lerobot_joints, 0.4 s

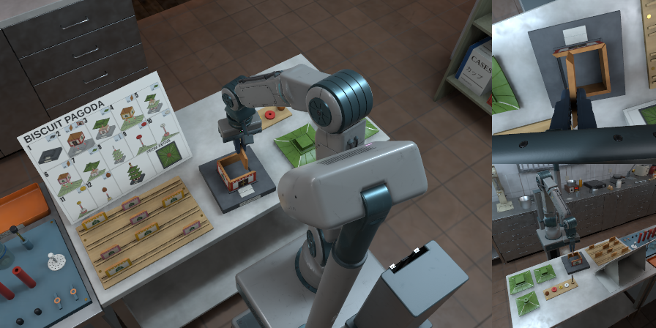R joints 20 11 27 122 -6 49 22, 449 26 147, 0 0 -100, 20 98 0, 7. Torso joints 483. Base. Camera -240 425 1195, 49 -30 -82, -53 -85 -1
{"j1.pos": 20.5, "j2.pos": 10.8, "j3.pos": 26.6, "j4.pos": 121.7, "j5.pos": -6.2, "j6.pos": 48.7, "j7.pos": 21.6, "grip.pos": 6, "t1.pos": 483.4, "forward.pos": 0.0, "left.pos": 0.0, "turn_left.pos": 0.0}

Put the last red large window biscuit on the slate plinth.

{"j1.pos": 23.2, "j2.pos": 12.3, "j3.pos": 25.8, "j4.pos": 122.2, "j5.pos": -7.3, "j6.pos": 46.6, "j7.pos": 12.1, "grip.pos": 7, "t1.pos": 483.4, "forward.pos": 0.0, "left.pos": 0.0, "turn_left.pos": 0.0}
